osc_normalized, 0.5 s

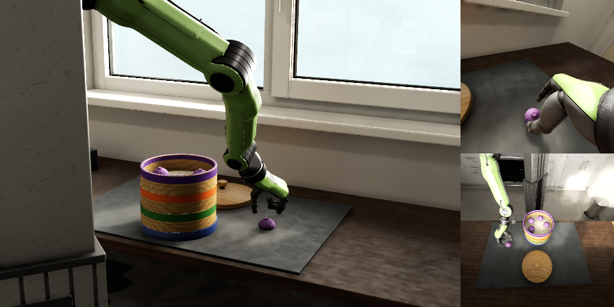R 148 -634 64, 37 -3 -93, -26 -96 -8, 32, tips 15 15 124, 15 79 126, 6 43 74, -10 40 66. Camera -1253 105 668, 88 -39 -28, -41 -91 1

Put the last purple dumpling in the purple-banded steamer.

[-0.003, 0.005, -0.154, 0.018, 0.015, 0.000, 0.34, 0.000, 0.000, 0.000, 0.000, 0.000, 0.000, 0.000, 0.000, 0.000, 0.000, 0.000, 0.000]
